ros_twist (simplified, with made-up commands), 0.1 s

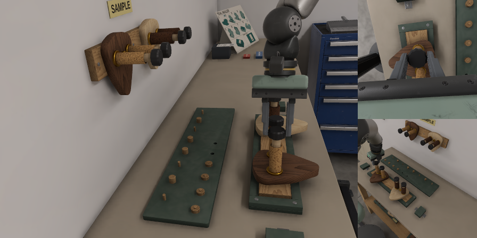R 399 140 159, 1 27 -96, 100 -3 0, 37. Base. Camera 430 763 482, 27 -87 -42, -96 -26 -9

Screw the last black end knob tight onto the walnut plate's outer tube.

twist: {linear: {x: 0.000, y: 0.000, z: 0.000}, angular: {x: 0.03, y: 0.01, z: 0.02}}
gripper: {position: 0.000}
cmd_vel: {linear: {x: 0.000, y: 0.000}, angular: {z: 0.00}}
